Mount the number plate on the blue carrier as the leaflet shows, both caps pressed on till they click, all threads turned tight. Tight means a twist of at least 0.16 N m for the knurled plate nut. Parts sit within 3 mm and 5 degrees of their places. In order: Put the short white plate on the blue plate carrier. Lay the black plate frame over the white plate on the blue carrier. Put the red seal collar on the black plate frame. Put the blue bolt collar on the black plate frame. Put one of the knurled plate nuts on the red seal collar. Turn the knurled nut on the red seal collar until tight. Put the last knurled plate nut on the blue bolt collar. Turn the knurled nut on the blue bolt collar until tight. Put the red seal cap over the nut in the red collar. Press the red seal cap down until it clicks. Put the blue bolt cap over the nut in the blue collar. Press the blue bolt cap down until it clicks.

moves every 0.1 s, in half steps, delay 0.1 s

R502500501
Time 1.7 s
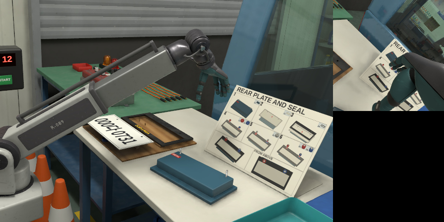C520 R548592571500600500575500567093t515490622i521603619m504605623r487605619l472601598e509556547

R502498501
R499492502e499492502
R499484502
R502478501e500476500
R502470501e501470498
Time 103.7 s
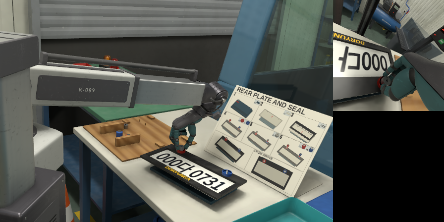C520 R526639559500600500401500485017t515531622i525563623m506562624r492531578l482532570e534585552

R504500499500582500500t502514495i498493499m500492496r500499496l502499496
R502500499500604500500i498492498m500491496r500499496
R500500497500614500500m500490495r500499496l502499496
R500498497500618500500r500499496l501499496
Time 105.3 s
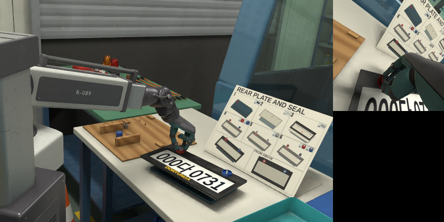C520 R526639559499600501596501530015t515534621i524564623m506564623r492528565l483531556e485583527

R499500506497618500500
R499500506497618500500
R499500506497618500500
R501500507497618500500
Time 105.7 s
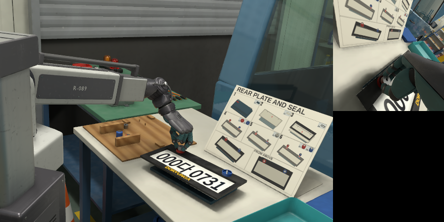C520 R526639559500600501585501447015t515533622i524563623m506563623r492528565l483531556e484584548

R502500506497618502500
R502500506497618502500
R502500503498618501500
R503500500500610503500
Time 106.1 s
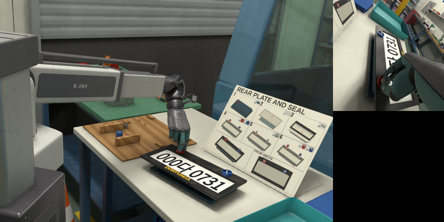C520 R526639559501600500516500401015t515533622i524563623m506563623r492528565l483531556e500585566

R503498500500570503500
R503498500498526501500
hold
hold
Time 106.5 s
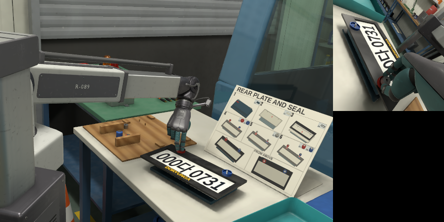C520 R526639559501600500474500403015t515532622i524562623m506562623r492528565l483531556e513585569

Rt503510497i499495499m500493497r500501499
R501498502500498500500t501503499i500498500m500498499r500500499
R501498502500492500500t500499500i500501500m500501500r500499500
R501500502500482500500r500499500
R500500503500450500500t500499500i500501500m500501500
R498500504500418500500i500502500m500501500
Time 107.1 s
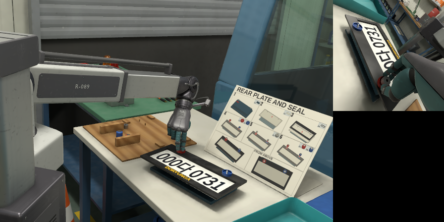C520 R526639559500600500480500402018t514530622i524564623m506563623r492527565l483531557e512585569

R497500502500396500500t500497500i500506500m500503500
R497500502500386500500t500494500i500506500m500508500r500500503l500499504
R497500500502380499500m500508499r499502507l500500505
R496500498502380499500m500504499l500501509
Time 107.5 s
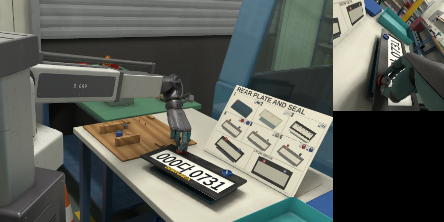C520 R526639560499600500548500412026t514528622i524569624m506568623r492527566l483531557e495585563

R496498498500382497500t501499500i499500500m501500500r499501504l500501506
R498498497500382497500r500501503
R498500497502382499500r500501503l500500502
R500500497503382500500m500499500r500501503l500501502
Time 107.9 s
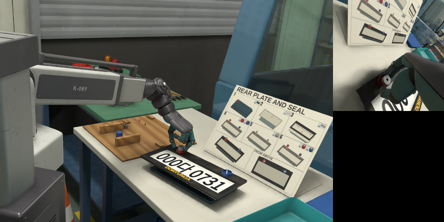C520 R525639559499600499598501479031t515525622i524570623m506571623r492529573l482531565e483584543

R502498499503390498500r500501503l500501502
R503498498503400498500l500501502
R503500498503406500500r500501502l500501504
R504500499503406500500
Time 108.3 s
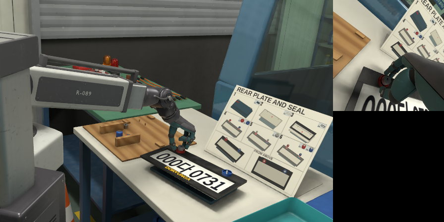C520 R525639559500600499583501556031t515524622i523570623m506571623r492531577l482532567e487583524

R504498499503404500500
R506498501503396500500l500500501
R506500501501386502500
R505500503501382502500
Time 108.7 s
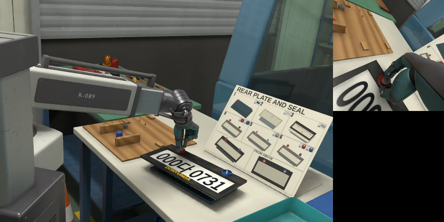C520 R526639558501600499526501597031t515524622i523570623m506571623r492531579l482533570e502583517

R504500505502382503500
R502500506502382503500
R501500504500388503500
R501498504500428503500
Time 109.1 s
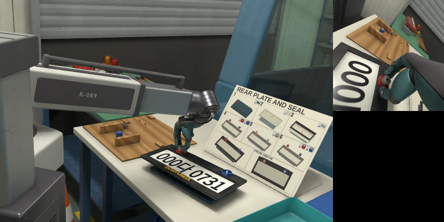C520 R526639558501600500444500583031t515524622i523570623m506571623r492531579l482532570e524584525

hold
R498500501498496501500
hold
Rt500501500i500495500m500498500
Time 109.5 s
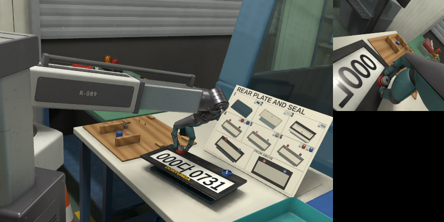C520 R526639559500600500421500561031t515524622i523570623m506571623r492531579l482532570e530585531

Rt500505500i500492499m500495500
Ri500491499m500495500
Rt500504500i500494499m500495500
Rt500504500i500501500m500495500
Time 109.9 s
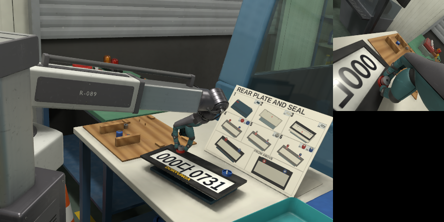C520 R526639559500600500421500561022t515528622i524564623m506566623r492531579l482532570e530585531

Rt500504500i500501500m500495500
Rt500504500m500500499
Rt499500500m500498499
Rt500507497i499496499m499493497r500500498l500500499
Rt501514494i499492498m499489496r500499496l501499496
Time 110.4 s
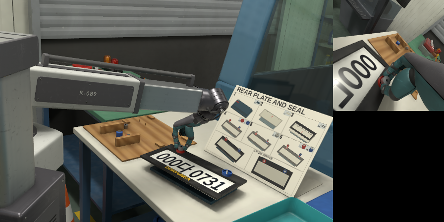C520 R526639559500600500421500561018t515532622i524564623m507565623r492531579l482532570e530585531

R501500502500506500500t502517494i499491498m499488496
R502500499500542500500t501512496i499494499m500491497r500499496l502499496
R500500497500582500500r500499496l501500496
R498500497500602500500t501512496i498492498r500499496l501499496
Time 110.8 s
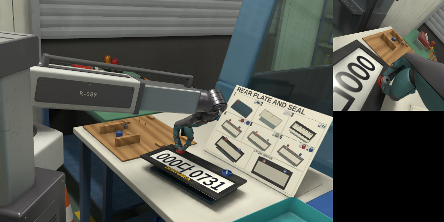C520 R526639559500600500435500576014t515534621i524563623m506563623r492530574l483531565e528585529

R498500497500608500500t502514495i498491498m500490496r500499496l501499496
R499500498500608500500t502516493i498490497m500489495r500499496l501500496
R497500500499608498500t503517493i498489497m500488495r500499496l501500497
R494500499499608498500r500499496l500500498
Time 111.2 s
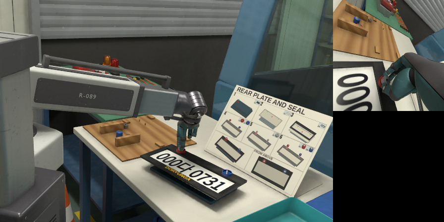C520 R526639558499600500497500600013t515535621i524563623m506563623r492529570l484531560e511584518

R494500499499606498500r500499496l500500498
R496500501499600498500
R496500501499596498500
R497502502499596498500r500500497
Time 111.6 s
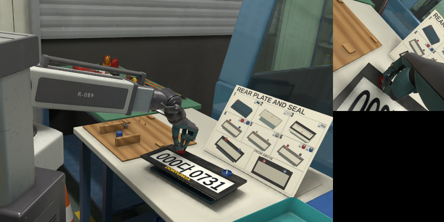C520 R526639559499600500573501568013t514535621i524563623m507564623r492528566l484531557e492583520

R497502502499596498500
R497502502497600500500
R498502504497604500500
R500502503497608500500t506516494r500501498
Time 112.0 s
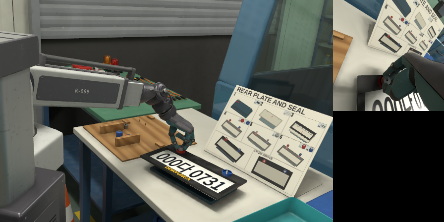C520 R525639559500600501600500504013t513535621i525563623m507564623r492528565l484531556e482583533

R498502501498610501500
R500502500498608501500
R501502502498608501500t510517493m498487495
R502500503497586502500
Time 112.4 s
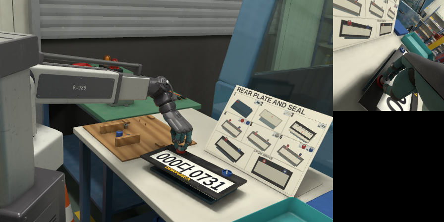C520 R526639559501600501574500433012t510535621i524563623m507561622r493529564l484531556e486584553

R502500503497544502500t513517493i497488497m499492497
hold
Rt514518493
hold
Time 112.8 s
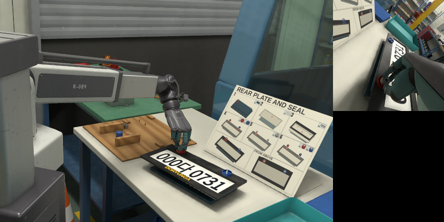C520 R526639559500600500552500415011t509535621i524562623m505560622r493529564l484531556e493584561

Rt508509497i498494498m500496498r500500499
Rt500500499i500501500m500500499r500499500l499500500
R501500502500496500500t500499500m500501500r499500500l499500500
R500500503500492500500i500501500r500501500l501500500
R500500503500470500500t502500500i500501500m500501500l501500500
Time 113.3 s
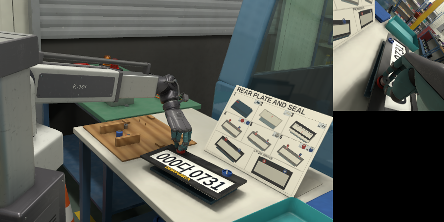C520 R526639559500600500553500415014t508533621i525564623m505561622r492528565l483531556e493584561

R501500502500434500500t501499500i500501500m500501500
R500500500500406500500t501495500i500505500m500505500l500500501
R500500500502392499500t503492501i499507500m501509500r499500503l499500505
R500500500502412499500t504493501i499505500m501510500r499499506l500499507
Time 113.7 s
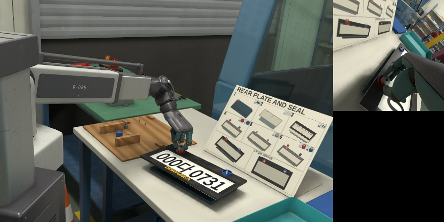C520 R526639559499600500583500445019t509531621i525566623m505564622r493529565l483531556e486584552

R500498500500456497500t504496501m501504500r499501509l500501507
Rt503499500l500501505
Rr500502505
Rr500502504l500501506
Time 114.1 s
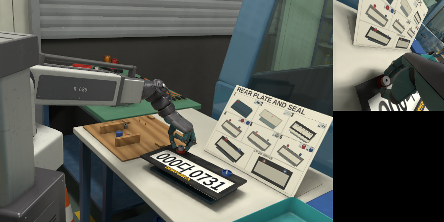C520 R526639559500600500598499482032t514524622i524571623m506571623r492530574l483531564e482584542

Rt501500500l500501506
Rt501501500i500499500m500499500
Rt500504500i500495500m500496500
Rt500504500
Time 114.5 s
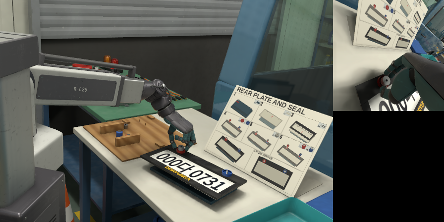C520 R526639559501600500598499482031t515525622i524571623m506571623r492532578l482532570e482584542

Rt500504500i500495500m500496500
Rt500504500i500495499m500496500
Ri500495499m500496500
Rt500503500i499500500m500496500
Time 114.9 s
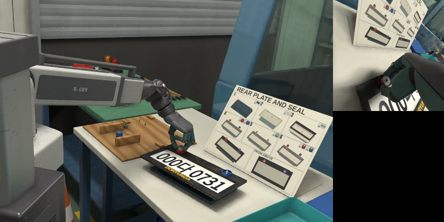C520 R526639559501600500598499481020t515530622i524565623m506566623r492532578l482532570e482584542

Rt500504500i500502500m500496500
Rt500503499i499500500m500499500
Rt501510497i499494499m500496498r500499496l500500498
R498502501500506500500t501510496i499495499m500495497l501499496
R500502503501542502500t501508497r500499496l502499496
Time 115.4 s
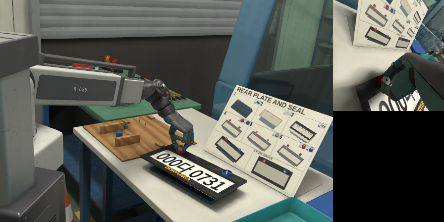C520 R526639559501600500598499481016t515533622i523564623m506563623r492531577l482532569e482584542

R501502502500580503500t501510497i500495499m500495498r500499496l502500496
R501500502498600501500t502511496i499493499m500494498r500499496l501500496
R501500504497604500500t504514495i499493498m499493498r500499496l501499496
R501500504498606501500t506515494i498492498m499492497r500499496l501499496
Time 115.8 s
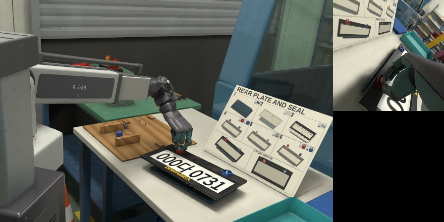C520 R526639559500600501572500431014t512534621i524564623m506562622r492530572l483531563e487584554

R504500505498598501500t508517493i498491497r500499496l501500496
R502500503498564501500t511516494i498489497r500499496
Rr500499496l500500498
R505498503t513515494r500500496l500500498
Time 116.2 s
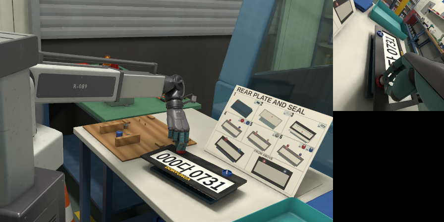C520 R525639559500600500524500403010t508536620i524564622m506559621r492529568l484531558e499585566

hold
Rt510511496i498492498m500497499r500500498
Rt503504499i499497499m500499499r500500501l500500501
Rt500499500i500500499m500501500
Ri500501500
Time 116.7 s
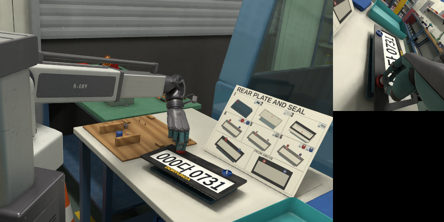C520 R525639559500600500524500403011t508536620i524565622m505560621r492529566l483531557e500585566

R504500502t501499500
Ri500501501m500501500
Rt501498500i500503500m500503500
Rt503491500i500507500m500508500r500500503l500500504
R500496503t505487501i500508500m501512501r499502505l500500505
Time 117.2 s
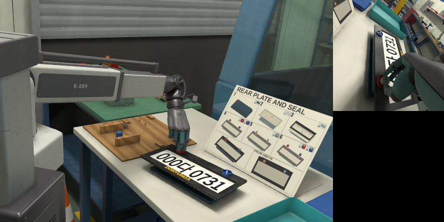C520 R526639559500600500524500403016t508533620i524567623m505563622r492529567l483530557e500585566

R493470511t505491501m501509501r499501506l499501510
R483446524500498500500t503496501i500502500m501504501r499502505
R463448550500486500500t502499501i499499500r500501503l500501504
R443466573500470500500r500501503l500501502
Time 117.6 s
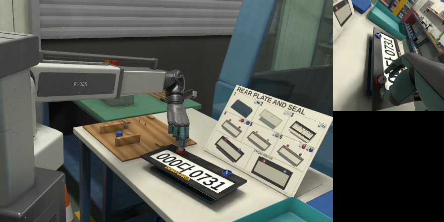C520 R524633562500600500524500403037t514522621i524574623m506573623r491530574l482531566e499580568

R435484585500454500500i500499500l500501502
R431496587500442500500r500500502l500501502
R431500590500438500500l500501502
R433500589500438500500
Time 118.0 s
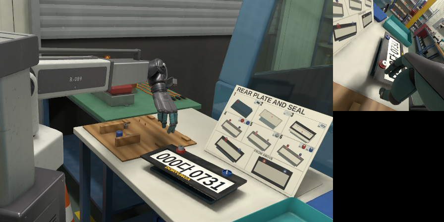C520 R511628578500600500553500415036t515522622i524573623m506573623r491531577l482532568e481576579

R431502587501438502500l500500502
R431502587503438500500
R433502589503438500500
R433500589501438502500
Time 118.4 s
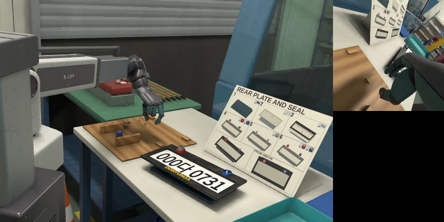C520 R496628597500600499585499447036t515522622i524573623m506573623r491531578l482532570e462576586

R433500589501438502500
R431502587503438500500
R433510586503446500500
R435518585503456500500
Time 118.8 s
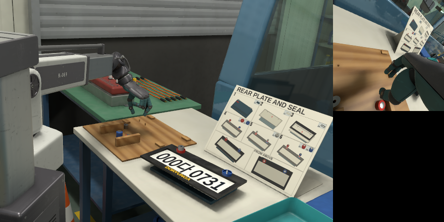C520 R481628616500600499599500490036t515522622i524573623m506573623r491531578l482532570e447576591

R444534575501474502500
R457548559501490502500
R476552534
R493544511
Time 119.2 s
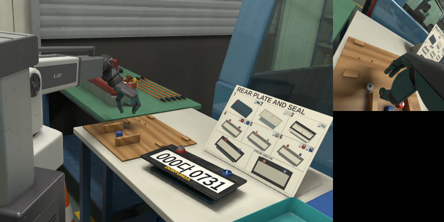C520 R469635631500600499599500511036t515522622i524573623m506573623r491531578l482532570e438582601

R501526502
hold
hold
hold
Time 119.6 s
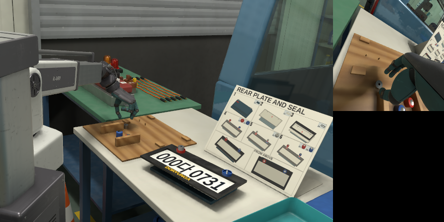C520 R468641633500600500599500511036t515522622i524573623m506573623r491531578l482532570e437587602

R502518499
R502534499
R502538499
R502532499
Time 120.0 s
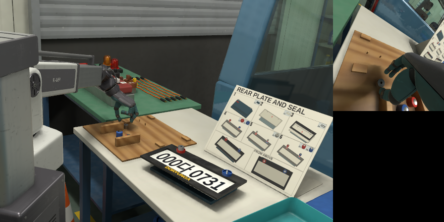C520 R468646633500600500599500511036t515522622i524573623m506573623r491531578l482532570e437590602

R502528499
R501524502
R501514502
hold
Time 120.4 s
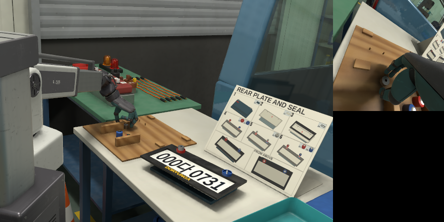C520 R468651633500600500599500511036t515522622i524573623m506573623r491531578l482532570e437595602

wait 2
Rt500504500i500497500m500496500
Rt500505500i500495500m500495500
Rt500505500i500495500m500495500
Rt500505500i500495500m500495500
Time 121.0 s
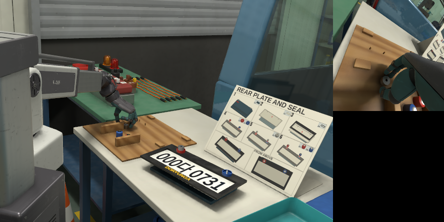C520 R468651632500600500599500511032t515524622i524571623m506571623r491531578l482532570e437596602

Rt500504500i500495500m500495500
Rt500504500i500495500m500495500
Rt500504500i500495499m500495500
Rt500505500i500495499m500495500
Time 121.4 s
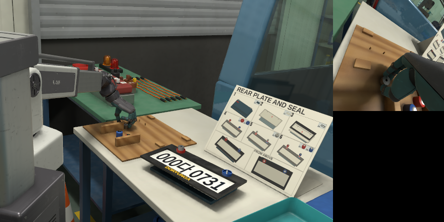C520 R468651632500600500599500511019t515530622i524564623m506564623r491531578l482532570e437596602

Rt500499500i499500500m500495500
Rt501504498i499500500m500499499
Rt501510496i499497499m500497498r500499497l501500498
Rt501512496i499496499r500499496l502499496
